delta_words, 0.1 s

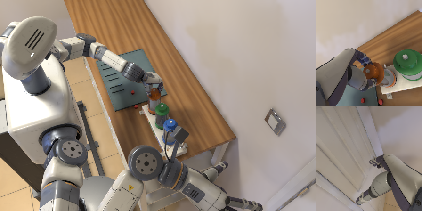R 185 603 218, 81 48 33, 43 -12 -90, 96, tips 15 -12 123, 21 106 124, 4 106 125, -13 107 122, -28 104 102. L -12 1080 872, 0 100 0, -84 0 -55, 34, tips 15 -22 124, 23 -71 126, 6 -71 125, -9 -40 60, -21 -39 54. Base. Camera 1269, 1 81 59, 100 -1 0

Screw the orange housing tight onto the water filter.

R right 0 L cw 4 close 15t502473492i498515497m500514496r500499497l500499498
